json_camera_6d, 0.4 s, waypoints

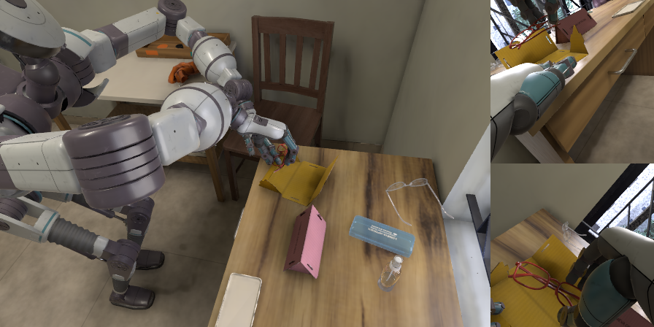R 101 -19 961, 30 75 59, 92 -7 -38, 35, tips 22 29 154, 30 85 154, 5 86 154. L 32 -29 1196, 6 88 47, -54 -37 76, 36, tips 73 -128 91, 37 -178 119, 7 -192 122. Base. Camera 1548, -10 -69 -71
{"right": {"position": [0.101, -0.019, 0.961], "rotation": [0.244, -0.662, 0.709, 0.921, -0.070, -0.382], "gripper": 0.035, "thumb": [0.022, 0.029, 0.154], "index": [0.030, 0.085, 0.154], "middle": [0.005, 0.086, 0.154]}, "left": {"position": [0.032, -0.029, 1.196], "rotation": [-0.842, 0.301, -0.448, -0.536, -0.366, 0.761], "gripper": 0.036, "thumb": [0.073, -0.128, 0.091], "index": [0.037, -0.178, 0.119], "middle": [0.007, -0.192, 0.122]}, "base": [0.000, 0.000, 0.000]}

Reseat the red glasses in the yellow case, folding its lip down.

{"right": {"position": [0.102, -0.018, 0.961], "rotation": [0.244, -0.662, 0.709, 0.922, -0.070, -0.382], "gripper": 0.021, "thumb": [0.022, 0.035, 0.153], "index": [0.030, 0.082, 0.154], "middle": [0.006, 0.084, 0.154]}, "left": {"position": [0.027, -0.039, 1.188], "rotation": [-0.835, 0.298, -0.462, -0.549, -0.413, 0.727], "gripper": 0.031, "thumb": [0.072, -0.128, 0.091], "index": [0.037, -0.177, 0.119], "middle": [0.004, -0.182, 0.133]}, "base": [0.000, 0.000, 0.000]}
